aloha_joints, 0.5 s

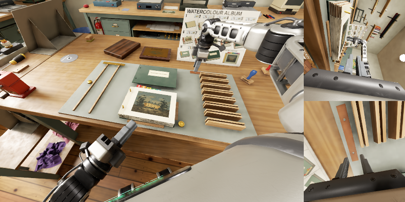R joints 87 49 -100 47 -83 80 120, 543 -462 51, 0 0 -100, -85 53 0, 34. L joints -15 38 -46 136 -1 -6 -72, 277 -18 108, 56 -83 3, 3 6 100, 10. Torso joints 429. Base. Head -20 52. Camera 111 -26 435, 58 -21 -79, -34 -94 0
[-0.259, 0.663, -0.799, 2.375, -0.016, -0.102, -1.260, 0.09, 1.516, 0.853, -1.738, 0.827, -1.452, 1.392, 2.090, 0.31, 0.429, 0.000, 0.000, 0.000, -0.350, 0.907]

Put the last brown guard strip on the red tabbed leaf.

[-0.259, 0.663, -0.799, 2.375, -0.016, -0.102, -1.260, 0.09, 1.498, 0.846, -1.737, 0.812, -1.450, 1.376, 2.080, 0.31, 0.429, 0.000, 0.000, 0.000, -0.349, 0.906]
